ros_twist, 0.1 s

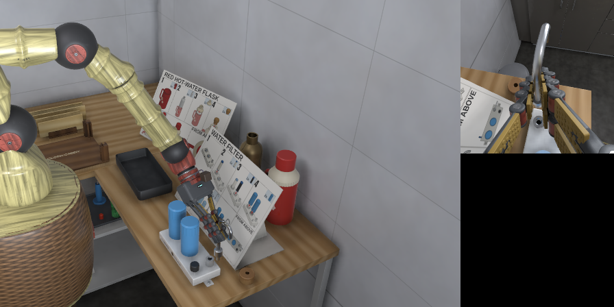R 529 -211 178, 26 -68 -68, -93 -37 1, 8. Camera 85 -1185 1156, 36 76 -55, 92 -39 5

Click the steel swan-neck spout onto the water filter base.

twist: {linear: {x: -0.019, y: 0.078, z: -0.019}, angular: {x: 0.00, y: 0.00, z: 0.00}}
gripper: {position: 0.000}
